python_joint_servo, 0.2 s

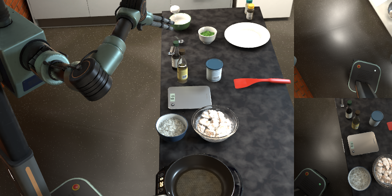R joints 21 109 121 -57 58 -100, 469 -320 576, 53 40 -75, 61 -80 1, 126, tips 0 -102 126, 12 101 130, -12 101 130. L joints 34 138 141 -56 68 -42, 335 334 563, 40 14 -91, 19 -98 -7, 126, tips 0 75 145, 12 -74 147, -12 -74 147. Torso joints 910. Camera -357 -1308 1396, 46 57 -68, 73 -68 -8
right.servo_j([0.370, 1.906, 2.104, -0.992, 1.007, -1.740])
right.gripper.move(0.126)
right.move_thumb(0.000, -0.102, 0.126)
right.move_index(0.012, 0.101, 0.130)
right.move_middle(-0.012, 0.101, 0.130)
left.servo_j([0.589, 2.403, 2.468, -0.970, 1.181, -0.737])
left.gripper.move(0.126)
left.move_thumb(0.000, 0.075, 0.145)
left.move_index(0.012, -0.074, 0.147)
left.move_middle(-0.012, -0.074, 0.147)
torso.move(0.910)

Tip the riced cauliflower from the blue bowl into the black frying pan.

right.servo_j([0.219, 1.768, 2.095, -1.088, 0.819, -1.802])
right.move_index(0.012, 0.102, 0.129)
right.move_middle(-0.012, 0.102, 0.129)
left.servo_j([0.590, 2.405, 2.468, -0.968, 1.181, -0.738])
